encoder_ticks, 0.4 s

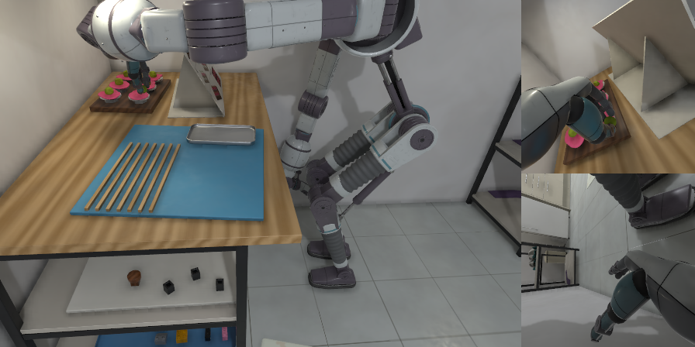R joints 37 16 -65 24 60 -84 -54, 6 -358 232, -80 -60 1, -47 62 -62, 119, tips 21 -14 152, 30 130 154, 6 130 155. L joints 121 45 -97 85 130 -59 -57, 771 120 915, -10 -13 -99, -8 99 -12, 15, tips 22 -40 153, 34 -76 154, 9 -75 154. Torso joints 381. Base. Camera 333 1229 1306, 2 -84 -54, -100 -5 3
2466,2235,1306,2319,2726,1092,1436,119,21,-14,152,30,130,154,6,130,155,3422,2555,943,3016,3533,1379,1399,15,22,-40,153,34,-76,154,9,-75,154,381,0,0,2048

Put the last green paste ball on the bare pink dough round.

2464,2238,1306,2327,2726,1090,1441,119,21,-14,152,30,130,154,6,130,155,3409,2491,948,2955,3528,1394,1399,14,21,-41,152,34,-76,154,9,-74,154,380,0,0,2048
